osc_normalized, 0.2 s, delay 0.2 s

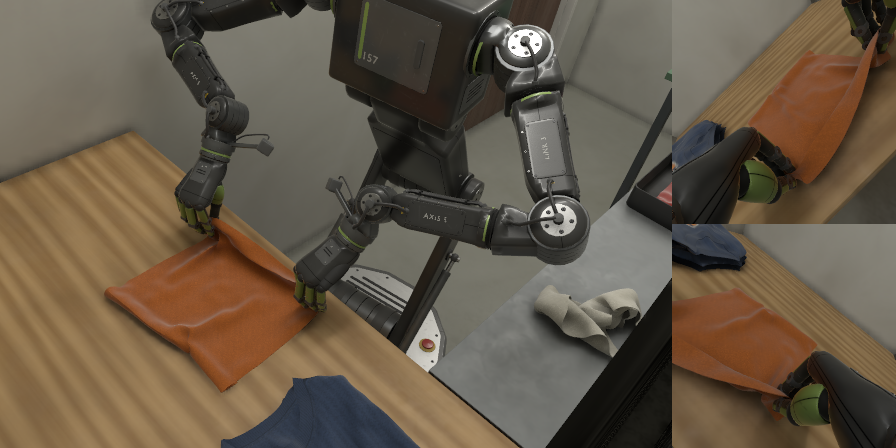R 420 -165 47, -1 12 -99, 100 7 0, 0, tips 16 41 125, 22 51 126, 6 48 126, -12 47 122, -28 49 109. L 419 83 33, -1 -1 -100, -94 35 0, 0, tips 16 -40 125, 23 -53 126, 4 -53 126, -13 -47 122, -27 -49 109. Base. Camera 1126 504 964, -65 -36 -67, -57 81 11

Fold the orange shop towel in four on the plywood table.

[0.003, 0.003, 0.021, 0.007, 0.012, 0.014, 1.00, 0.000, 0.000, 0.000, 0.000, 0.000, 0.000, 0.000, 0.000, 0.000, 0.000, 0.000, 0.000, 0.000, 0.000, 0.000, 0.013, 0.001, 0.043, -0.007, 0.003, 0.001, 1.00, 0.000, 0.000, 0.000, 0.000, 0.000, 0.000, 0.000, 0.000, 0.000, 0.000, 0.000, 0.000, 0.000, 0.000, 0.000, 0.000, 0.000, 0.000]
